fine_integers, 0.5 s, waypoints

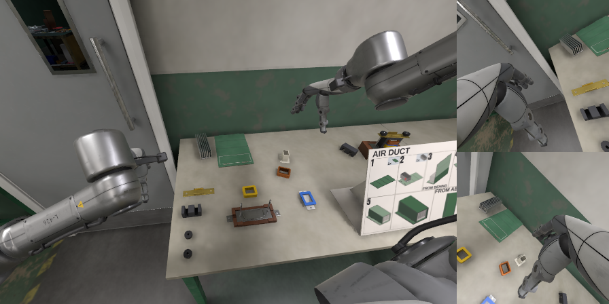R 501 -452 322, 0 0 -100, 100 0 0, 104, tips 9 -10 133, 25 112 135, 7 113 135, -11 113 131. L 537 60 215, 0 0 -100, -100 0 0, 104, tips 9 10 133, 25 -112 135, 7 -113 135, -11 -113 131. Base. Camera 132 -33 640, 68 -28 -68, -37 -93 0
50095,-45231,32175,-22190,-22185,-1,10370,877,-989,13310,2491,11225,13492,654,11268,13534,-1140,11308,13135,53661,6047,21469,-22214,22212,51,10370,877,991,13309,2490,-11246,13485,651,-11257,13531,-1137,-11328,13127,0,0,0

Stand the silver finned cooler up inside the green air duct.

50060,-45237,32203,-22199,-22196,-17,10370,878,-985,13311,2491,11221,13493,655,11266,13535,-1140,11305,13136,53621,6043,21466,-22206,22206,29,10370,877,991,13309,2490,-11245,13485,651,-11257,13531,-1137,-11328,13127,2246,136,58
